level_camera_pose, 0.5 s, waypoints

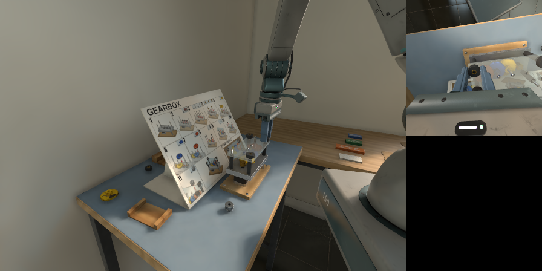R 210 245 596, -1 100 -1, -60 -1 -80, 25. Base. Camera 1231, -1 37 93, 100 1 0
R552561399499600499440499420025 B500500500

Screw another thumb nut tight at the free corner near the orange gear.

R553561399499600499440499420040
